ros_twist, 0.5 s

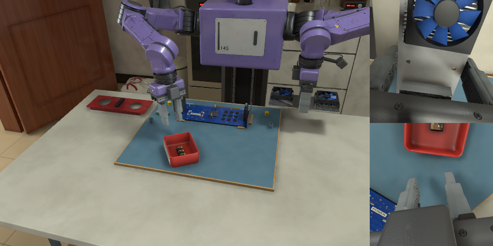R 600 -133 83, 10 10 -99, 75 -66 1, 38. L 430 254 97, 0 0 -100, 100 -1 0, 86. Base. Camera 1385 178 610, -79 -27 -54, -29 95 -5

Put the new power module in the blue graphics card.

right_twist: {linear: {x: -0.178, y: -0.118, z: -0.042}, angular: {x: -0.18, y: 0.08, z: 0.67}}
right_gripper: {position: 0.038}
left_twist: {linear: {x: 0.000, y: 0.000, z: 0.000}, angular: {x: 0.00, y: 0.00, z: 0.00}}
left_gripper: {position: 0.075}
cmd_vel: {linear: {x: 0.000, y: 0.000}, angular: {z: 0.000}}
